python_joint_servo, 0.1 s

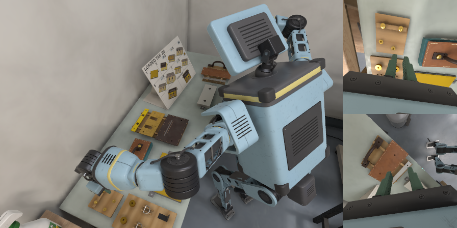R joints 150 43 -109 97 -69 89 -39, 524 -244 179, -1 0 -100, -100 1 1, 38. L joints 74 125 -70 89 116 -72 -7, 190 734 101, 0 0 -100, 48 -88 0, 16. Torso joints 353. Base. Camera -219 667 877, 58 -34 -74, -55 -83 -4
right.servo_j([2.617, 0.759, -1.909, 1.697, -1.207, 1.561, -0.689])
right.gripper.move(0.038)
left.servo_j([1.300, 2.180, -1.220, 1.552, 2.031, -1.256, -0.120])
left.gripper.move(0.016)
torso.move(0.353)
base.move(0.000, 0.000, 0.000)

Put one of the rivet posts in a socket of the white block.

right.servo_j([2.598, 0.762, -1.963, 1.615, -1.228, 1.531, -0.499])
left.servo_j([1.309, 2.138, -1.306, 1.497, 2.035, -1.193, -0.095])
